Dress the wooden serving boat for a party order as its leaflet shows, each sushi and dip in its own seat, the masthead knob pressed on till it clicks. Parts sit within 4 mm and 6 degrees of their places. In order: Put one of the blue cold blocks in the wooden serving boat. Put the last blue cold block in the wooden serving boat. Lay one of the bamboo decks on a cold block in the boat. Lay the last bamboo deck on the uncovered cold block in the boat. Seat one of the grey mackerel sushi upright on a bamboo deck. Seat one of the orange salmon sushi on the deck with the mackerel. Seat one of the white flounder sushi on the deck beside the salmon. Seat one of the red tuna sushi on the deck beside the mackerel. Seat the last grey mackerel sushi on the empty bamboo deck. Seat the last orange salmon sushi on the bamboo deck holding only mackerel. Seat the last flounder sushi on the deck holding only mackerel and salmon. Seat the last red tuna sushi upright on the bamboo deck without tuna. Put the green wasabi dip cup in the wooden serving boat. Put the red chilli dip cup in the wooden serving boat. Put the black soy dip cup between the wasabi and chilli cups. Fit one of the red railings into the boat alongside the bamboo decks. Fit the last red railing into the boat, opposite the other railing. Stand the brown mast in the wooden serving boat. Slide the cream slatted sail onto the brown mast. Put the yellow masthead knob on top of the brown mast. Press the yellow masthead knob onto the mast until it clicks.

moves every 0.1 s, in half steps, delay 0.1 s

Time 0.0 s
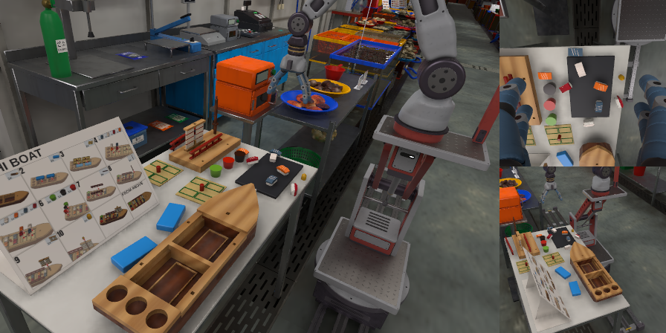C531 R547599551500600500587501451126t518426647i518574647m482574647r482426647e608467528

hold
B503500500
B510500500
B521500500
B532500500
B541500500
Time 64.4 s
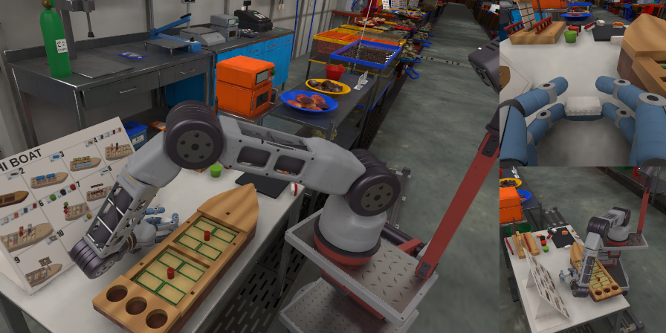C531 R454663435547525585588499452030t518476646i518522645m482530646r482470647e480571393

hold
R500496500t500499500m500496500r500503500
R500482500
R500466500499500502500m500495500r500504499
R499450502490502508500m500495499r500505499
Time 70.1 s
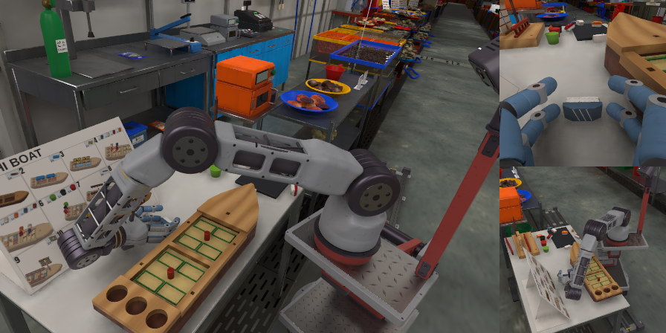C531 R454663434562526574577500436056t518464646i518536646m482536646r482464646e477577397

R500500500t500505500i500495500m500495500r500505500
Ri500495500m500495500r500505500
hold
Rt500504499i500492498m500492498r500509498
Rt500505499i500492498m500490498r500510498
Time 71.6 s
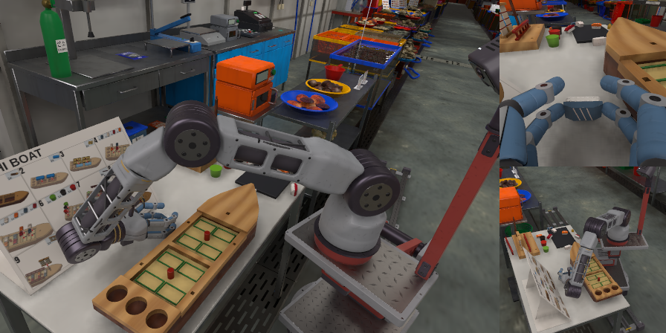C531 R454659434562529573577500436041t518472647i518528647m482531647r482469647e479571397

R501498510458500535500m500493499
R502506513454500538500m500493498r500507498
R500508512451500538500
R500508512450498540500m500492498
R502506513452498541500r500508498
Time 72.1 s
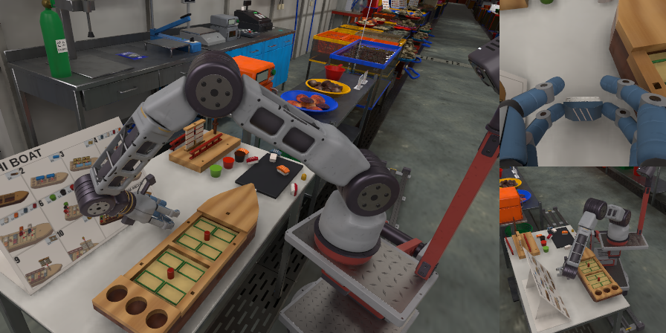C531 R453659436547570555577498437041t518472647i518528647m482530647r482470647e489547406

R502508513452500541500
R502508513450500540500m500491498
R503510514453498539500r500509498
R503510514456498539500
R500508512462500533500m500490498
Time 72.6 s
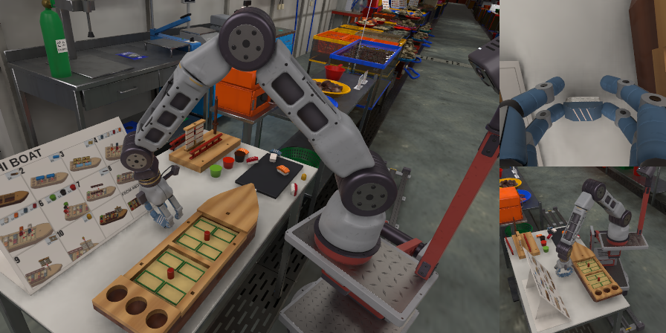C531 R453662438518596521579498438041t518472647i518528647m482530647r482470647e504529421

R499508509471500525500r500510498
R500514504485500514500
R501516503t500498500i500502500m500492498r500508498
R500512500t500494500i500506500m500495498r500504498
Rt500491500i500509500m500500499r500500499
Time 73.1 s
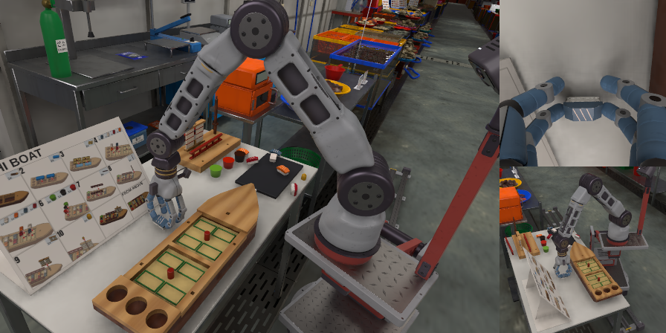C531 R452665440497600496579500439041t518472647i518528647m482530647r482470647e508526430

Rt500491500i500509500m500504499r500496499
Rm500505500r500495500
Rm500506500r500495500
Rm500506501r500495501
Rr500496501
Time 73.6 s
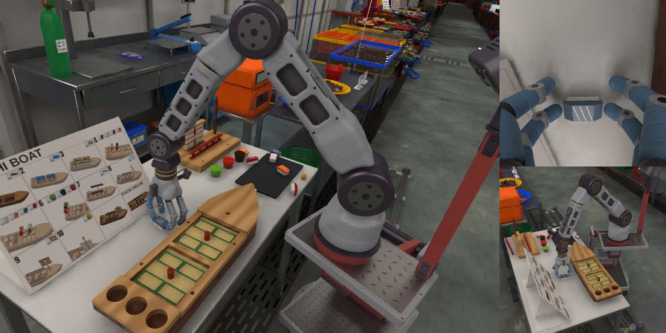C531 R452666440497600496579500439062t518461647i518538647m482534646r482465646e508526430

hold
hold
R500482500
R500466500500502500500
R498458499500516500500
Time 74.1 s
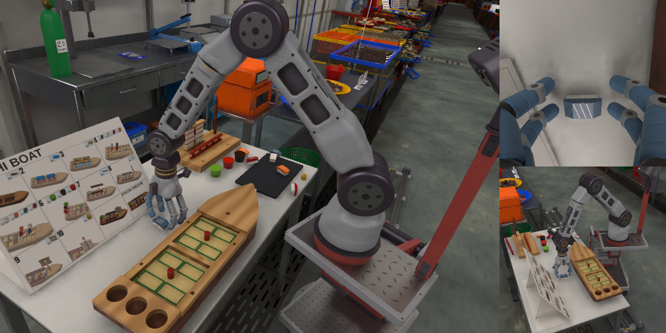C531 R452663440497600496579500439063t518461647i518539647m482539647r482461647e508525429

R497462498499532497500
R497468498500548496500
R497478498500560496500t500502500i500498500m500498500r500502500
R495480497500566496500t500505500i500495500m500495500r500505500
R495480497499566497500t500509500i500491500m500491500r500509500
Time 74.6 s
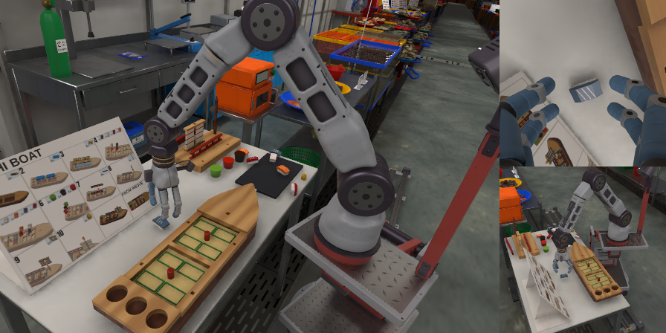C531 R451655439498600497555499416062t518461647i518539647m482539647r482461647e513521428

R495480497501566498500t500510500i500490500m500489500r500510500
R497482498502566497500t500503499i500495499m500495499r500505499
R496482495500564496500t500501500i500499500m500499500r500501500
R496480495499564497500t500503500i500497500m500498500r500502500
R496480495501566498500i500495499m500495499r500505499
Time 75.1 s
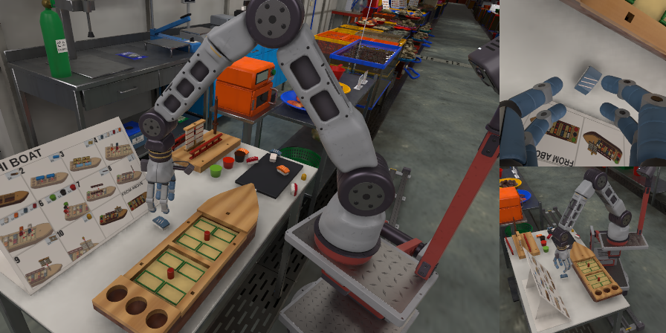C531 R450650438499600498491498400044t518470646i518530647m482529646r482471647e515519426

R495482497501566498500t500501500i500499500m500499500r500501500
R497486498501560498500t500501500i500498500m500498500r500502500
R498494499501550498500i500501500m500501500r500500501
R498512499501532498500
R498526499501514498500
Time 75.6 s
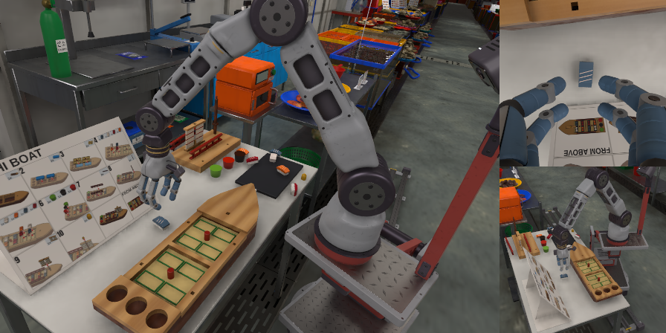C531 R450646438500600499444499417037t518473646i518526646m482526646r482473647e517518425

R500520500500504500500
R500506500
R500500500t500499500
hold
R500502500
R498512499
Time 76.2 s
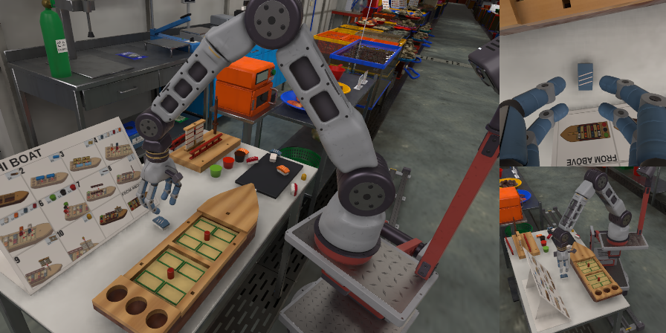C531 R449650438500600499439500421038t518473646i518527646m482527646r482473647e515520425

R498524496
R497538493502500501500
R497548493
R498546496
R498538499t500501500i500499500m500499500r500503499
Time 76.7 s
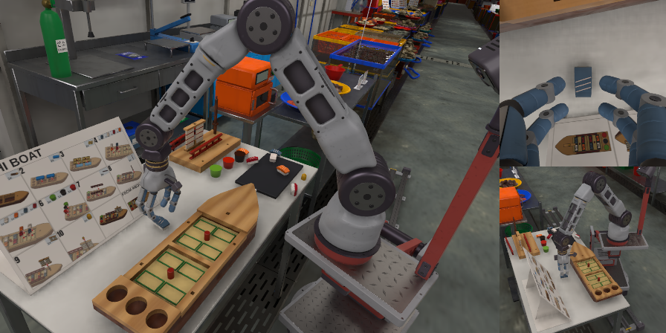C531 R449657437500600500439500421039t518473646i518527646m482527646r482473647e510523425

R500530500t500505500i500496500m500496500r500506499
R500524500t500508500i500492501m500492501r500505500
R500512500t500505500i500490500m500490500r500504500
R500504500t500505500i500496500m500496500r500504500
Rt500504500i500496500m500496500r500505500
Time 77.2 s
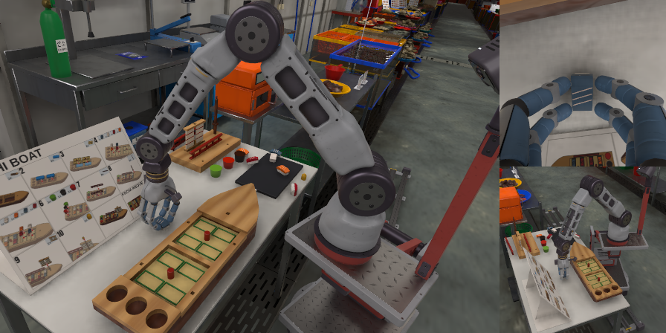C531 R448665436500600500439500421025t518479646i518520647m482520647r482479647e506527426

Rt500503499i500496499m500496499r500504499
R500498500t500505498i500489496m500490496r500508497
R500484500m500490496r500509497
R501466498t500506498r500508497
R502446492i500492497
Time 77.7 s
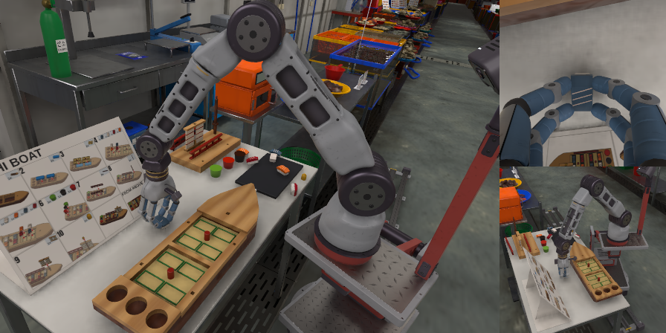C531 R448662436499600500439500421021t518481646i518518646m482518646r482481646e507526426

R506434483
R514438462501496498500
R520450440501494498500
R527458420500492500500
R532458412498490499500
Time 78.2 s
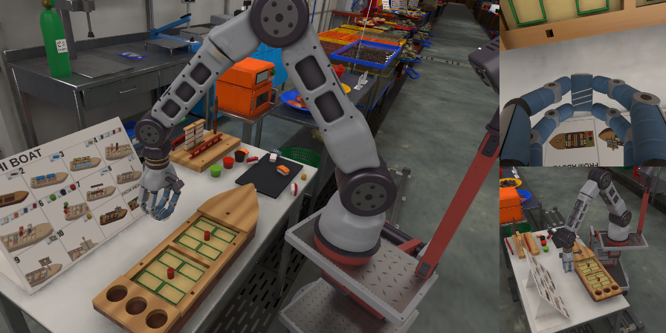C531 R452647426499600501441500419021t518481646i518518646m482517646r482481646e517518420

R534462404498490499500
R534470401500490500500
R534478401500490500500
R532486407499490497500
R527496428499492497500
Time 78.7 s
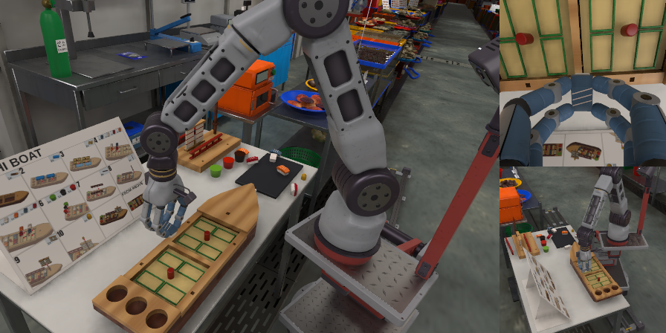C531 R462639401499600501449501414021t518481646i518518646m482517646r482481646e528510408

R517506452
R507520476498498499500
R503530490
R501522498
R500508500499500502500
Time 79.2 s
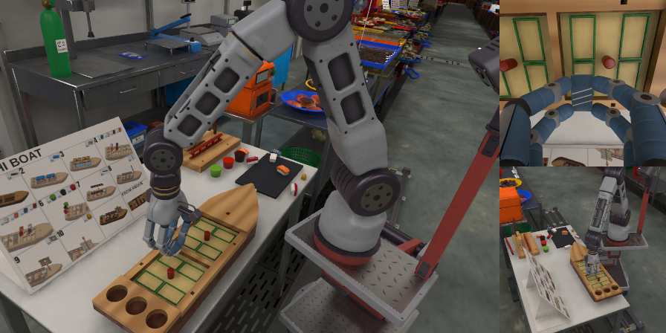C531 R465643392501600501452501412021t518481646i518518646m482517646r482481646e528510403

hold
hold
R497508501501500498500m500493498r500509497
R497516501504498498500
R497526501
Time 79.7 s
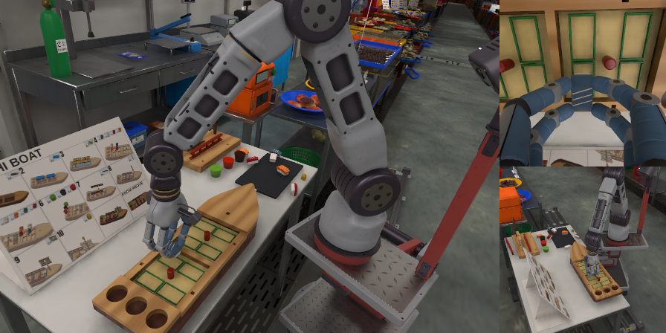C531 R465645392501600501452501412021t518481646i518518646m482518646r482481646e527511403

R499528502t500505498i500494498m500494498r500506498
R500530500t500502499i500498499m500498499r500502499
R500524500t500499500i500501500m500501500r500499500
hold
R500504500t500499500m500501500r500499500
